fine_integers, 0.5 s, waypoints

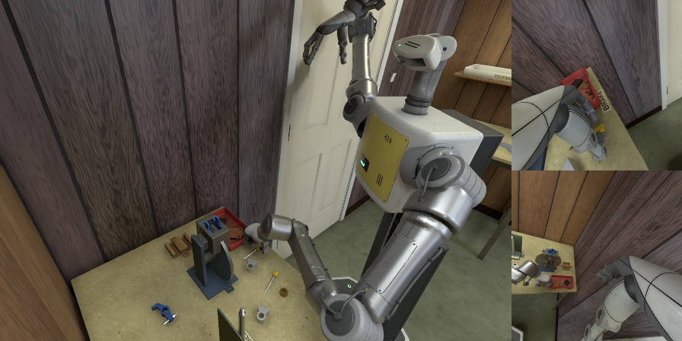R 256 -221 653, 0 0 -100, 100 0 0, 104, tips 9 -10 133, 25 112 135, 7 113 135, -11 113 131. L 480 -22 15, -7 -5 -100, -59 81 0, 11, tips 17 -32 122, 18 -70 124, 7 -47 81, -11 -44 72. Base. Camera 589 696 817, -10 -84 -53, -99 10 3
25598,-22059,65338,-22199,-22192,8,10370,876,-997,13307,2491,11225,13492,654,11268,13534,-1139,11308,13135,47956,-2193,1460,9521,-29099,345,1077,1655,-3151,12208,1839,-7023,12377,690,-4673,8057,-1089,-4369,7171,0,0,0

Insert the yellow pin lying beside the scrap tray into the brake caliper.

25630,-22105,65318,-22214,-22196,4,10370,876,-993,13308,2491,11221,13493,655,11266,13535,-1140,11305,13136,47947,-2164,86,9524,-29087,366,1131,1631,-3125,12243,1811,-7045,12376,610,-4731,8032,-1088,-4323,7145,-2,-3,-2
